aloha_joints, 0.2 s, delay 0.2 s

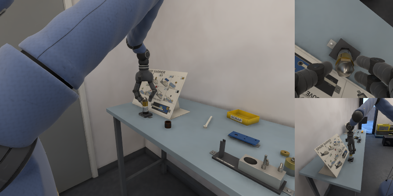R joints 131 2 -123 94 -57 39 64, 740 131 115, 0 -1 -100, -46 89 -1, 39, tips 0 -31 176, 15 31 178, -15 30 178. Torso joints 532. Base. Camera 141 -574 389, 63 72 -28, 74 -67 -3
[2.295, 0.038, -2.148, 1.641, -0.987, 0.682, 1.111, 0.26, 0.000, -0.031, 0.176, 0.015, 0.031, 0.178, -0.015, 0.030, 0.178, 0.532, 0.000, 0.000, 0.000]

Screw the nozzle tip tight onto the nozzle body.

[2.374, -0.011, -2.270, 1.659, -0.806, 0.738, 0.339, 0.26, 0.000, -0.031, 0.176, 0.015, 0.030, 0.178, -0.015, 0.030, 0.178, 0.533, 0.000, 0.000, 0.000]
